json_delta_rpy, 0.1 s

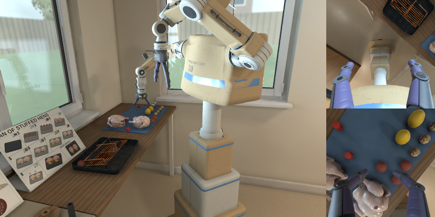R 184 -674 115, -3 -24 -97, -99 11 0, 58, tips 0 -38 146, 0 37 146. L 284 -20 453, 0 0 -100, 0 -100 0, 126, tips 0 75 146, 0 -74 147. Base. Camera 683 908 659, -38 -87 -32, -91 41 -3

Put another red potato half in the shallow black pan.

{"right": {"position": {"x": -0.4, "y": 0.3, "z": -4.6}}, "left": {"position": {"x": 0.3, "y": -0.3, "z": -0.1}}}
